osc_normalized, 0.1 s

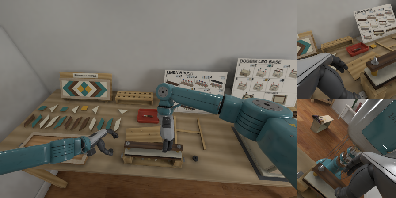R 391 -58 940, 0 1 -100, -100 1 0, 45, tips 16 17 124, 21 77 126, 5 77 125. L 395 192 875, 0 -48 -88, -100 0 0, 72, tips 15 -5 124, 21 -92 126, 4 -93 125. Base. Camera 133 5 1425, 74 4 -67, 5 -100 0

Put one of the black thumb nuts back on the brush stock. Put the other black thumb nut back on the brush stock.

[0.005, -0.170, 0.000, 0.000, 0.000, 0.000, 0.06, 0.000, 0.000, 0.000, -0.001, -0.014, 0.000, -0.006, -0.016, 0.000, 0.010, 0.035, -0.006, 0.113, 0.001, 0.000, -0.09, 0.001, -0.015, -0.001, 0.002, 0.035, 0.001, 0.000, 0.024, 0.000, 0.000, 0.000, 0.000]
